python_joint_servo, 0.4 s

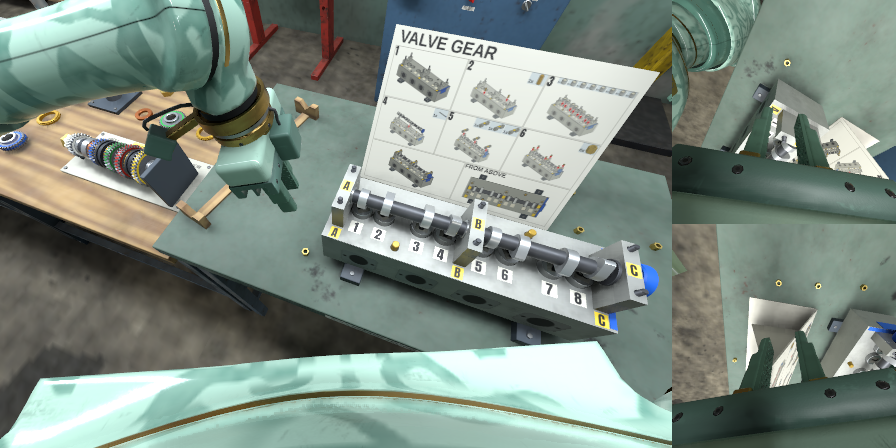R joints 111 70 -95 58 -123 126 35, 478 -570 245, -1 20 -98, -100 -1 1, 27. L joints 93 30 -76 124 126 -109 35, 369 48 213, -1 -21 -98, 100 -6 1, 27. Torso joints 301. Base. Head -3 61. Camera 146 -4 519, 49 -3 -87, -6 -100 0
right.servo_j([1.943, 1.215, -1.651, 1.011, -2.154, 2.204, 0.606])
right.gripper.move(0.027)
left.servo_j([1.617, 0.531, -1.330, 2.167, 2.205, -1.903, 0.610])
left.gripper.move(0.027)
torso.move(0.301)
base.move(0.000, 0.000, 0.000)
head.move(-0.060, 1.063)

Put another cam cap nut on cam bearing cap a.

right.servo_j([1.853, 1.227, -1.619, 1.027, -2.097, 2.108, 0.657])
left.servo_j([1.537, 0.534, -1.354, 2.174, 2.104, -1.881, 0.587])
